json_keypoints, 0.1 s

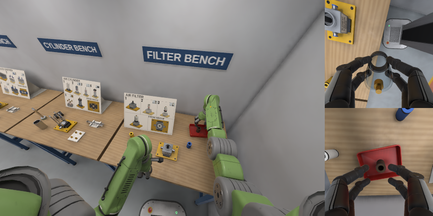R 636 -263 95, 0 0 -100, 18 98 0, 42, tips 18 -30 146, 18 29 146, -18 30 146, -18 -29 146. L 290 104 151, 0 0 -100, -100 -1 0, 32, tips 19 24 146, 18 -24 146, -18 -25 146, -18 23 146. Base. Camera 114 6 789, 70 5 -71, 7 -100 0
{"right": {"points": [635.3, -262.5, 214.9, 630.1, -293.3, 95.0, 641.5, -232.0, 94.9], "thumb": [18.4, -29.5, 146.3], "index": [18.4, 28.8, 146.2], "middle": [-18.4, 29.8, 145.9], "ring": [-18.4, -29.2, 146.2]}, "left": {"points": [289.8, 104.1, 270.6, 263.7, 103.7, 150.6, 315.8, 104.4, 150.6], "thumb": [18.8, 24.1, 146.2], "index": [18.4, -24.0, 145.9], "middle": [-18.4, -24.7, 146.1], "ring": [-18.4, 23.0, 145.8]}, "base": [0.0, 0.0, 0.000]}

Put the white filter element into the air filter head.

{"right": {"points": [622.8, -292.5, 225.1, 616.8, -323.4, 105.1, 628.2, -262.0, 105.0], "thumb": [18.3, -29.6, 146.3], "index": [18.4, 28.7, 146.2], "middle": [-18.4, 29.5, 145.9], "ring": [-18.4, -29.0, 146.2]}, "left": {"points": [289.8, 104.1, 270.8, 271.2, 103.9, 150.8, 308.4, 104.4, 150.8], "thumb": [18.0, 5.5, 139.3], "index": [21.4, 1.0, 135.9], "middle": [-15.4, 1.3, 136.1], "ring": [-15.4, -1.0, 136.8]}, "base": [0.1, 0.0, 0.000]}
